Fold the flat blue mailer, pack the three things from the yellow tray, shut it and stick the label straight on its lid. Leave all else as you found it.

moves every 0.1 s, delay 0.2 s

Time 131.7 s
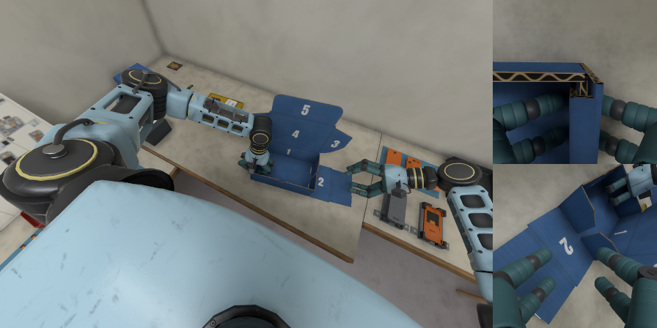C563 R590629301426563524463433564045t519469631i519530631m481530631r481470631e609587215 L509650321496599489405500531019t519518609i519482609m481484608r481518609e439568332 E529563

R522510493522481492500t500505500i500495500m500495500r500505500
R517515494518485493500t500504501i500497501m500497501r500503501
R511520496512490495500t500503501i500500501m500499501r500501501 Lm500488508
R504522499506494497500t500501500m500499500r500501500
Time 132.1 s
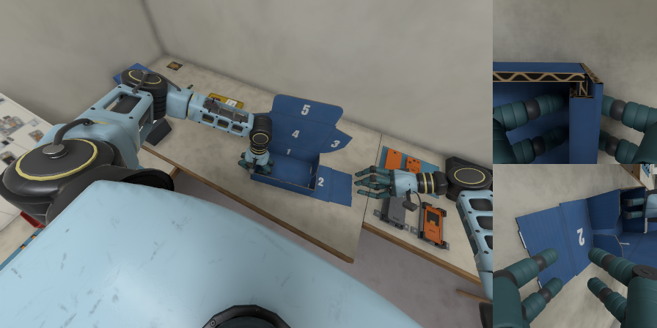C563 R598632299426563524445423533028t519476630i519521630m481521630r481479630e610586216 L509650321496599489405500531019t519518609i519482609m481484608r481518609e439568332 E529563

R500520500t500506499i500490498m500491498r500509498 Lm500487508
R498514501501499499500t500503499i500496499m500497499r500503499
Rt500507498i500490497m500491497r500509497
Rt500498501i500504501m500503501r500496501 Lm500486509
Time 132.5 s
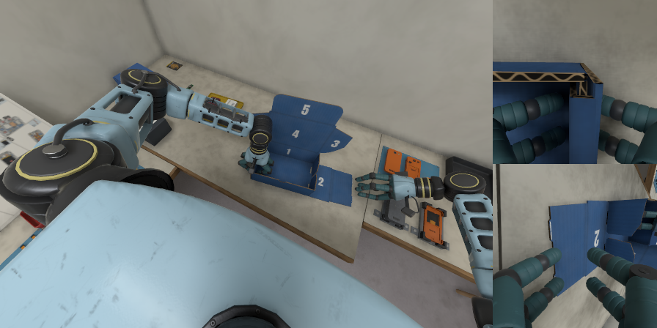C563 R601639298427564523439423519024t519479631i519519631m481519630r481481630e608587218 L509650321496599489405500531019t519518609i519482609m481484608r481518609e439568332 E529563

Rm500504502
hold
Rr500497501 Lm500485509
hold
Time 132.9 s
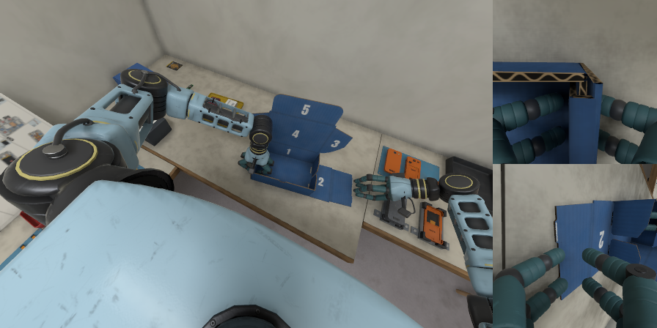C563 R601641298427564524439423519017t519482630i519515630m481516629r481484629e608588218 L509650321496599489405500531019t519518609i519482609m481484608r481518609e439568332 E529563

hold
R499499499 Lm500484509
hold
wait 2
R498503501 Lm500483510
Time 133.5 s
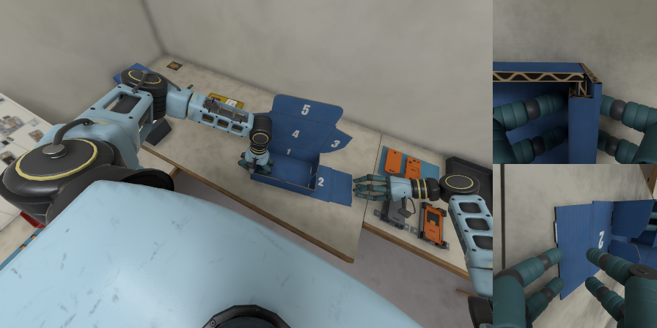C563 R601641298427564524439423519024t519480631i519520631m481519631r481480631e608588218 L509650321496599489405500531019t519518609i519482609m481484608r481518609e439568332 E529563

R497507501499500500500
R495507502
R495505502 Lm500482510
R494502502
R494501502
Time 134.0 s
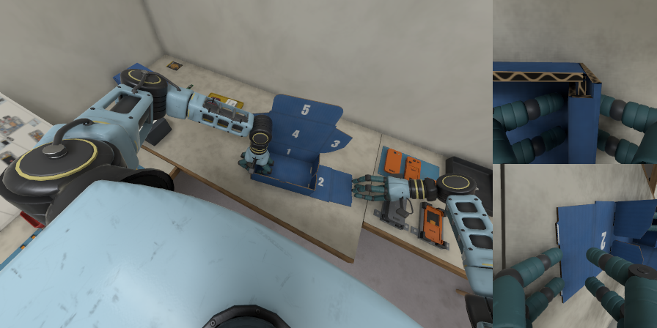C563 R600642298427564523439423519024t519480631i519520631m481519631r481480631e607589219 L509650322496599489405500531019t519518609i519482609m481484608r481518609e439568332 E529563

R493500502
R494500502 Lm500481510
R495500501
hold
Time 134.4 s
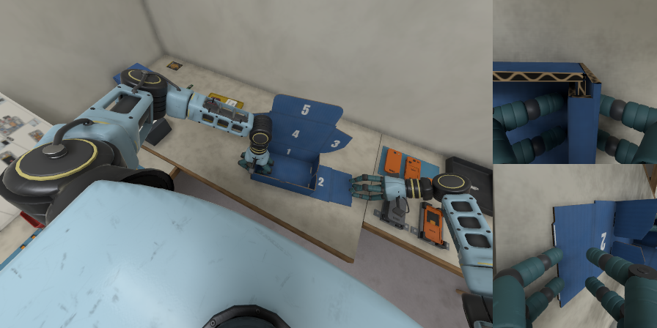C563 R599643299427564523439423519023t519480631i519520631m481519631r481480631e607589219 L509650322496599489405500530019t519518609i519482609m481483608r481518609e439568332 E529563

R496498501
R496496501t500501500 Lm500481511
R496492501r500501500 Lm500480511
R495488501r500502500
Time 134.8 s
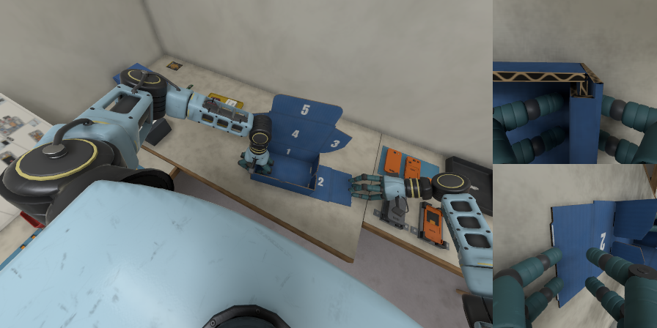C563 R598643299427565523438424520025t519479631i519520631m481519631r481479631e607589219 L508650322497599489405500530019t519518609i519482609m481483608r481518609e439568332 E529563

R494484502t500503499r500503500
R491481503 Lm500480510
R487478504t500504499r500504500
R483476505t500505499r500505500
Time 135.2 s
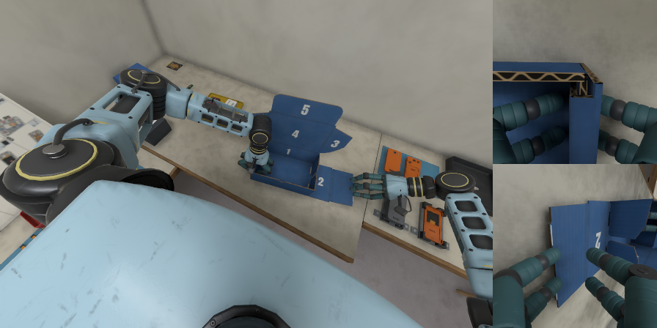C563 R598640299427565523438424520026t519478632i519520631m481519631r481478631e608588217 L508650322497599489405500530019t519518609i519482609m481483608r481518609e439568332 E529563

R480476506
R479478506
R487484504t500501500r500504500
R499491500t500498501r500503500
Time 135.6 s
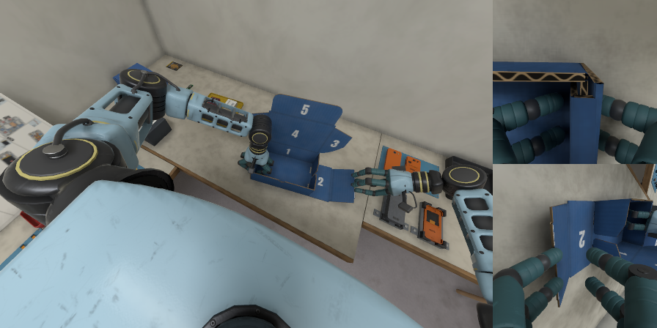C563 R594631300428565524438424520023t519481631i519520631m481519631r481479631e609587216 L508650322497599489405500530019t519518609i519482609m481483608r481518609e439568332 E529563

R514499496r500500499
R522508493r500498500
R521519493t500499500
R516527495r500498500
